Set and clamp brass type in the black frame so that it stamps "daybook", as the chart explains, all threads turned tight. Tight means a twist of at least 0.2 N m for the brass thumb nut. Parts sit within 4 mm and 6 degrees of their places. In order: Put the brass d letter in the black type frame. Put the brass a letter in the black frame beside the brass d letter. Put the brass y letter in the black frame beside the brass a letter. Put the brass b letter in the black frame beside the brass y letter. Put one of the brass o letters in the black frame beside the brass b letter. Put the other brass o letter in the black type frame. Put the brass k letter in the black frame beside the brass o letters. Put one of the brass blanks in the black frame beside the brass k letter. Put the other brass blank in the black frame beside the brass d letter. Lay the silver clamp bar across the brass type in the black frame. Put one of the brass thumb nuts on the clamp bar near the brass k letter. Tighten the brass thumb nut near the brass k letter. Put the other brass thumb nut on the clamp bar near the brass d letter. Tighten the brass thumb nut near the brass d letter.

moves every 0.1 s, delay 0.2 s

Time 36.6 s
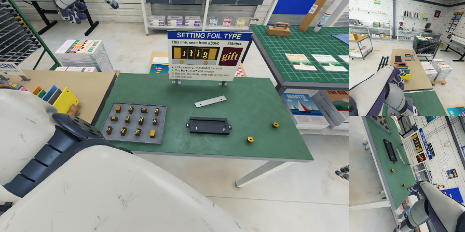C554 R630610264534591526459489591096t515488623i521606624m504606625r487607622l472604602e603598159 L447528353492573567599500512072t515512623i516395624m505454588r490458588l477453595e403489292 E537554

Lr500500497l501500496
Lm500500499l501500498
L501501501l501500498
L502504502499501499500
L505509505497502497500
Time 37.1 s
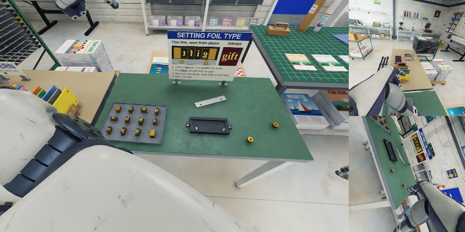C554 R630610264534591526459489591096t515488623i521606624m504606625r487607622l472604602e603598159 L447528354492573567599500512072t515512623i515395624m506456574r490460566l479462561e403489292 E537554

L508515507495503495500
L511520510493503494500
L513524511492504492500
L516529512490504490500e500510518
L519534512489505488500e500512520
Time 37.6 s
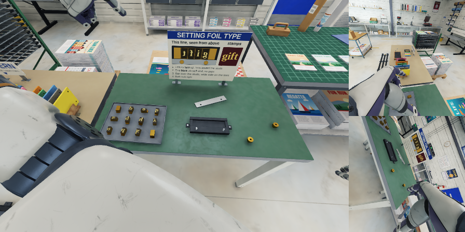C554 R630610264534591526459489591096t515488623i521606624m504606625r487607622l472604602e603598159 L453537357503580560599491507072t515512623i515395624m506456574r490460566l479461560e403491298 E537554

L522539511487505487500e501514524
L524543511486505485500e499518527
L526547510485504483500e499522528
L528550509484502481500e498526529
L530554506483501479500e497530529
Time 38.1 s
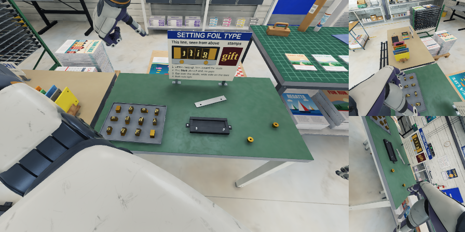C554 R630610264534591526459490591096t515488623i521606624m504606625r487607622l472604602e603598159 L464555362524587542596472504072t515512623i515395624m506456574r490460566l479461560e403498309 E537554

L531556504482499477500e496534528
L531557502481497476500e495537526
L530558501480494475500e494542524
L528558500480491474500e492546521
L525559500480487473500e490550516
